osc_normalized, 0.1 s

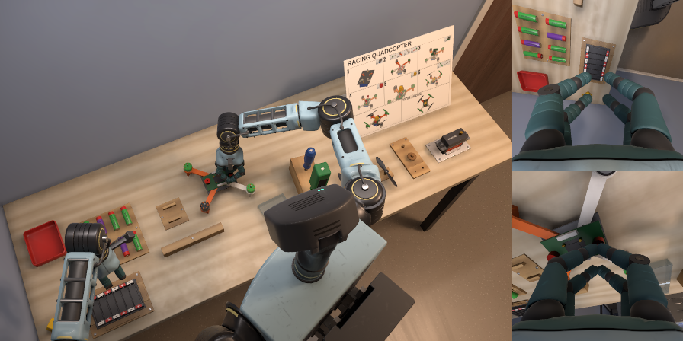R 481 -193 69, -11 11 -99, -66 -75 -1, 0, tips 18 -6 128, 19 6 128, -19 6 129, -19 -6 129. L 422 279 270, 0 0 -100, -98 18 0, 16, tips 19 16 131, 19 -16 131, -19 -16 131, -19 16 131. Base. Camera -68 323 1477, 31 -36 -88, -72 -69 3

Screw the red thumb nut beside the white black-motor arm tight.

[0.018, 0.006, 0.000, 0.007, 0.001, -0.289, 1.00, 0.000, 0.000, 0.000, 0.000, 0.000, 0.000, 0.000, 0.000, 0.000, 0.000, 0.000, 0.000, 0.000, 0.000, 0.000, 0.000, 0.000, 0.000, 0.70, 0.000, 0.000, 0.000, 0.000, 0.000, 0.000, 0.000, 0.000, 0.000, 0.000, 0.000, 0.000, 0.000, 0.000, 0.000]
